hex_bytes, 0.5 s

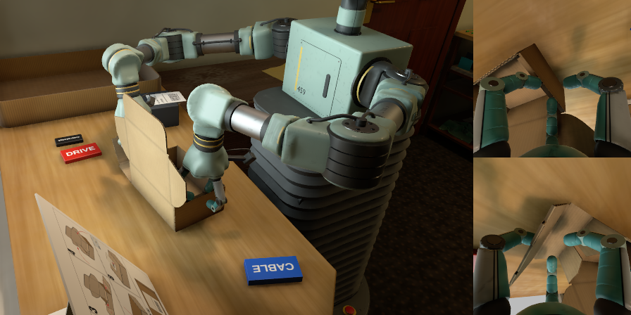R -222 603 921, 19 95 -24, 59 -31 -75, 41, tips 0 -29 133, 25 14 133, -25 14 133. L -39 570 688, -6 100 6, 62 8 -78, 38, tips 0 27 132, 23 -14 132, -23 -14 132. Base. Camera 1482, 4 55 83, 100 -6 0

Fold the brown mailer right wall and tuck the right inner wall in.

816A616C77C47F17FDB60800800800800800800800800800800800800800800800A6180080080080E7F88097EF7FD808800800800
